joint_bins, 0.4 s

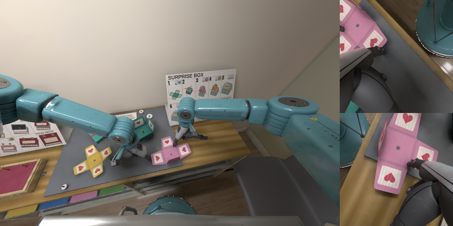R joints 83 20 -98 94 74 -82 -6, 419 -110 64, -12 -65 -75, 8 75 -66, 96, tips 17 -31 114, 27 142 98, 5 41 64. L joints 100 34 -126 122 69 -60 16, 336 181 58, -13 59 -80, -17 78 60, 96, tips 17 31 114, 27 -141 100, 6 -40 64. Torso joints 244. Base. Head 0 50. Camera 170 0 593, 64 0 -77, 0 -100 0

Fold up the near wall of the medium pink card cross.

128 128 128 127 128 128 128 254 128 128 128 129 128 129 128 128 128 134 125 135 130 138 122 128 254 128 128 128 127 128 129 128 128 128 128 128 128 128 128 128
